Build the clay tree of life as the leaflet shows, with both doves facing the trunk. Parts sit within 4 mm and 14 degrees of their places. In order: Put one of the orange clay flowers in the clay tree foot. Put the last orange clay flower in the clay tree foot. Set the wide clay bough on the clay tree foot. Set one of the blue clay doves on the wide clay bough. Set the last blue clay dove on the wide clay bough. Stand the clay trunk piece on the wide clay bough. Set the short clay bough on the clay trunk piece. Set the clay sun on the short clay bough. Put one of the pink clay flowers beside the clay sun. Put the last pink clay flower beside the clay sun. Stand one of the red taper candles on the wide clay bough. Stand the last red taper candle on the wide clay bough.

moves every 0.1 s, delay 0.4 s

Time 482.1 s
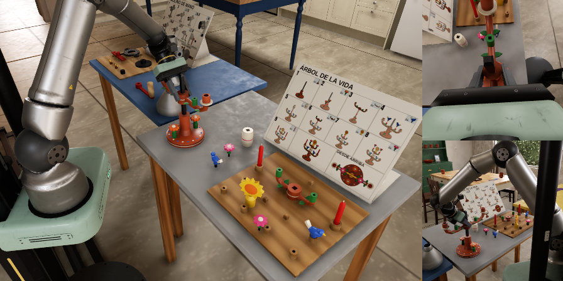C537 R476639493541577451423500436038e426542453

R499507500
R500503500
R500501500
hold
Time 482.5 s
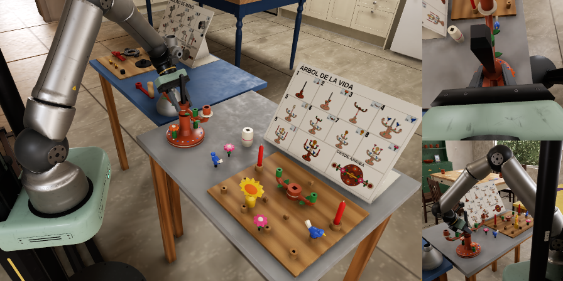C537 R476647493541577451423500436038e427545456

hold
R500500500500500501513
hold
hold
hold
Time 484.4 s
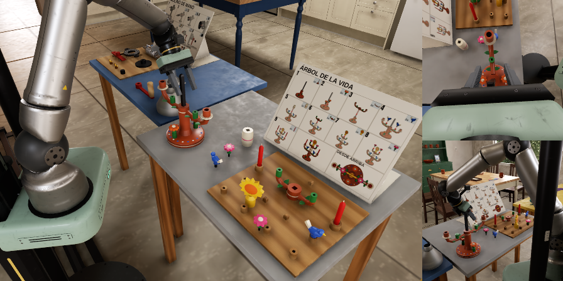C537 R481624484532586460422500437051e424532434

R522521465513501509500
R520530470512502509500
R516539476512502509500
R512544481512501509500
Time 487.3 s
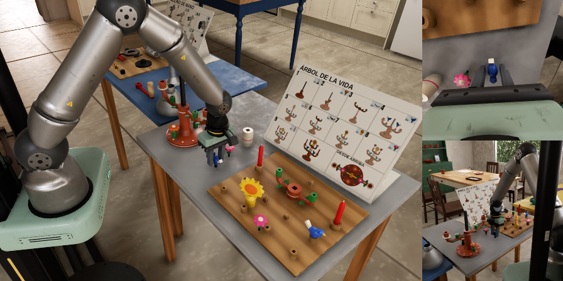C537 R502673451496600505418500442031e454544422

R500500500500500500495
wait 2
R500494500
R500487500
R498480500
R494475500
R484470500500499500500
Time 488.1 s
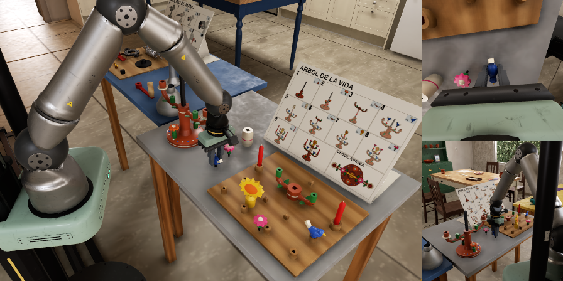C537 R502672451496600505418500442021e454543421

R474468501
R467467505500498500500
R464467510500497500500
R468467517
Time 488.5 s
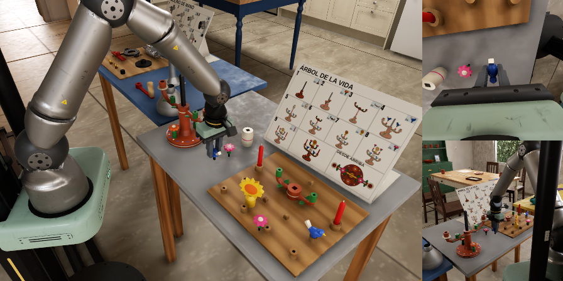C537 R500663451496600505418500442021e449539420

R474467524500498501500
R484468533500497501500
R493471539500497500500
R503479540
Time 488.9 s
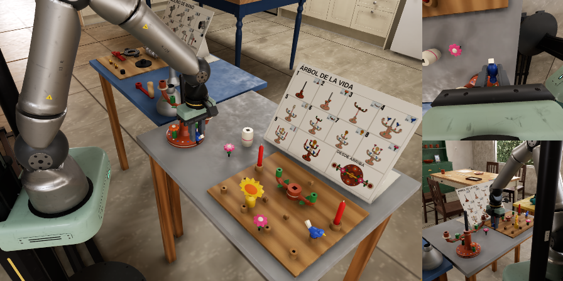C537 R486648454497600505420501440021e432530416

R510486537500499500500
R512494530
R511500522
R507506512
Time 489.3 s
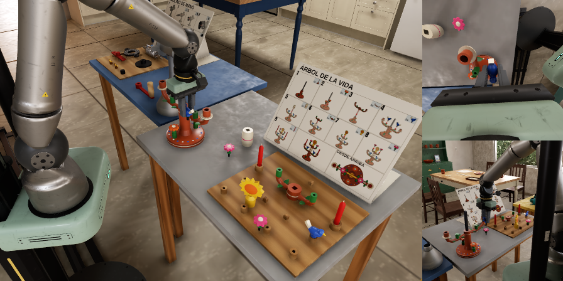C537 R480635469497600505423501437021e423527416

R503510504
R501507500
R500503500
R500501500
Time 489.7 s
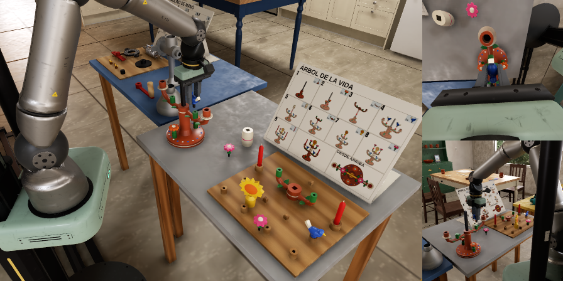C537 R485633481496600505423500436021e431531423

hold
hold
hold
hold
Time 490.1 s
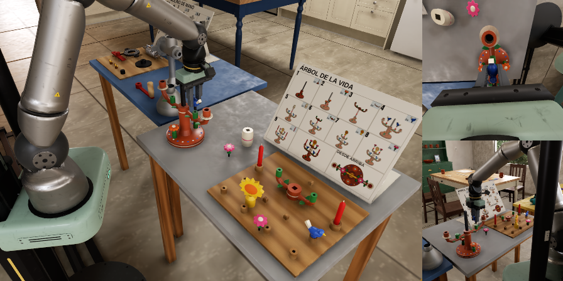C537 R485635482497600505423501436021e432531423

R500501500
R500503500500500501500
R500504500
R500504500
R500505500499500500500
R500505500
R500505501
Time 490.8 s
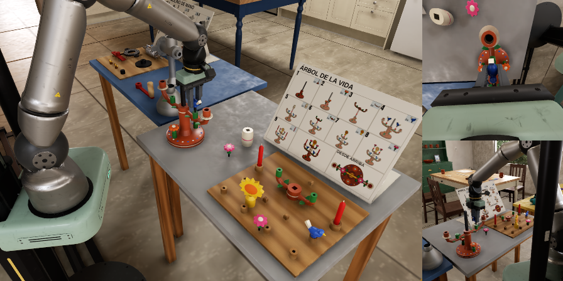C537 R485636482496600505423500436021e433532424

R500505500
R500506500
R500505500
R500505500
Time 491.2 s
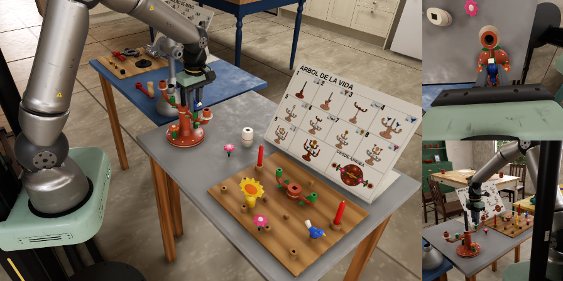C537 R485638482496600504423499436021e433532424

R500504500
R500502500
hold
hold
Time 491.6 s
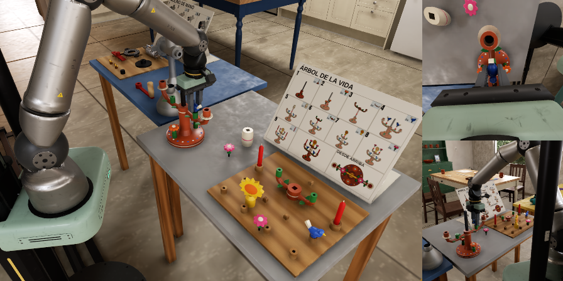C537 R485641482496600504423499436021e434533425

R500500499500500500512
hold
R500500500
hold
hold
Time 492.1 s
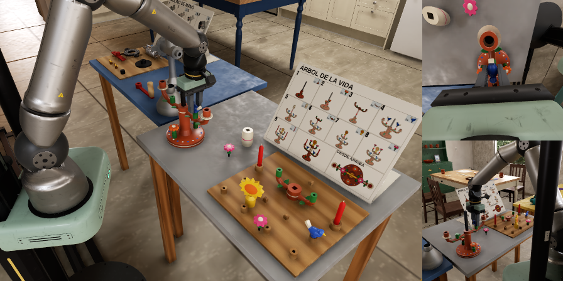C537 R485642482496600504423499436026e435533425

hold
R500494500
R500486499
R501478499
R503474497
R509478489
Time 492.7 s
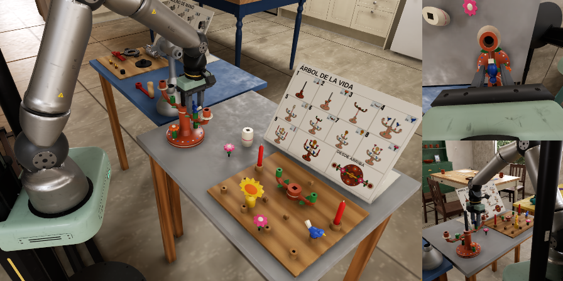C537 R485642482496600504423499436033e435533425

R515485480
R524492469
R530496461e503500491
R533499456
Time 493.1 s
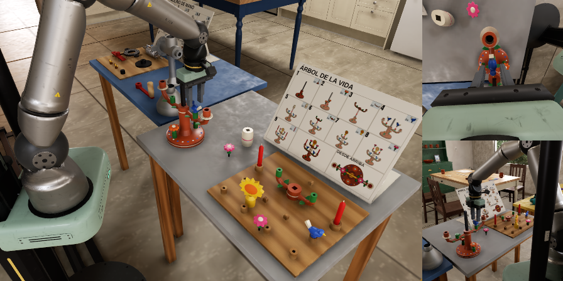C537 R486633481496600504423499436033e431531423

R532501457499501499500
R533503456
R533505456499501499503
R533506456
